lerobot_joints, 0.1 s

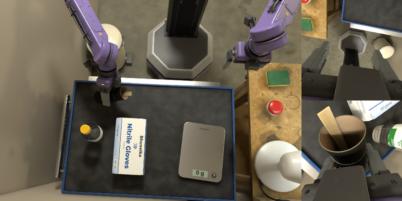R joints 119 67 61 103 60 70 124, 607 -351 71, 54 -2 -84, 81 -25 53, 58. L joints 155 2 27 71 21 -106 59, 523 103 268, 0 0 -100, 0 -100 0, 94. Torso joints 756. Camera 836 -174 1080, -22 -1 -98, -5 100 0
{"right_j1.pos": 118.8, "right_j2.pos": 66.9, "right_j3.pos": 61.2, "right_j4.pos": 102.6, "right_j5.pos": 60.3, "right_j6.pos": 69.8, "right_j7.pos": 124.5, "right_grip.pos": 62, "left_j1.pos": 154.9, "left_j2.pos": 1.6, "left_j3.pos": 27.5, "left_j4.pos": 70.8, "left_j5.pos": 20.7, "left_j6.pos": -105.7, "left_j7.pos": 58.6, "left_grip.pos": 100, "t1.pos": 756.0}

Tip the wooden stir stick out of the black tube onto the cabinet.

{"right_j1.pos": 119.4, "right_j2.pos": 64.6, "right_j3.pos": 57.3, "right_j4.pos": 101.4, "right_j5.pos": 49.2, "right_j6.pos": 71.6, "right_j7.pos": 126.9, "right_grip.pos": 57, "left_j1.pos": 154.9, "left_j2.pos": 1.6, "left_j3.pos": 27.5, "left_j4.pos": 70.8, "left_j5.pos": 20.7, "left_j6.pos": -105.7, "left_j7.pos": 58.6, "left_grip.pos": 100, "t1.pos": 756.0}
